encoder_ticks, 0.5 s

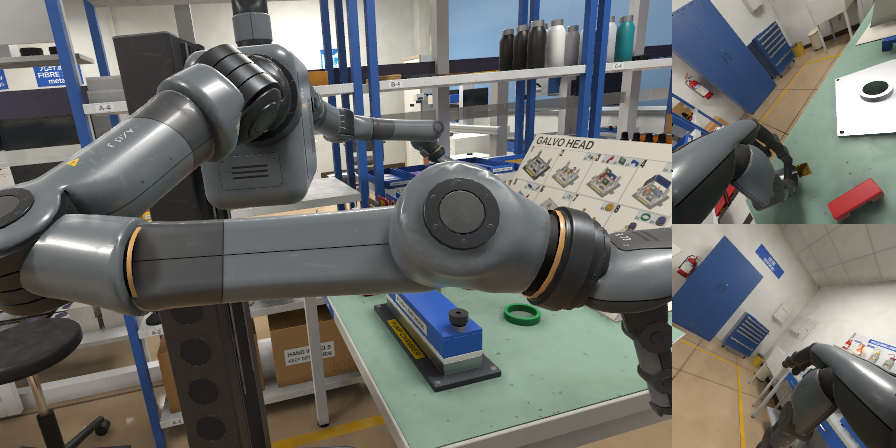R joints -44 53 28 125 31 -21 32, 456 -538 193, 56 -11 -82, 81 -14 57, 96, tips 17 -13 122, 29 106 123, 6 107 125, -18 107 121. L joints 24 71 -21 54 99 -53 -42, 557 645 46, 0 0 -100, -98 20 0, 8, tips 14 -29 123, 25 -64 125, 6 -44 65, -13 -41 58. Torso joints 670. Base. Camera 199 -784 377, -4 96 -28, 100 2 -8
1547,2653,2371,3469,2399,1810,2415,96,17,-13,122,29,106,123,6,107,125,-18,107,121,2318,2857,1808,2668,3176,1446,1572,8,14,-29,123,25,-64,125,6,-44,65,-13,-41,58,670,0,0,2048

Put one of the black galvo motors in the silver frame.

1546,2654,2372,3469,2400,1810,2416,96,17,-13,122,29,106,124,6,107,125,-18,107,121,2208,3031,1822,2967,3200,1504,1804,0,22,-57,113,23,-36,112,6,-45,63,-13,-42,57,670,0,0,2048
